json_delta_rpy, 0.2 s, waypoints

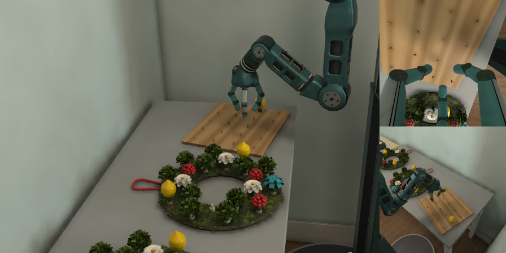R 346 -106 966, 0 1 -100, -83 56 1, 49, tips 0 -33 152, 28 16 152, -28 16 153. Base. Camera 331 1445 1695, 12 -88 -45, -99 -10 -7

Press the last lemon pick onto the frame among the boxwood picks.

{"arm": {"position": {"x": -9.2, "y": -55.2, "z": -0.7}, "rotation": {"roll": -0.5, "pitch": -0.1, "yaw": -10.0}, "thumb": {"thumb_x": 0.0, "thumb_y": 0.7, "thumb_z": -0.1}, "index": {"index_x": 0.4, "index_y": -0.4, "index_z": 0.0}, "middle": {"middle_x": 0.4, "middle_y": -0.3, "middle_z": 0.0}}, "base": {"forward": -0.1, "left": 0.0, "turn_left": 0.0}}
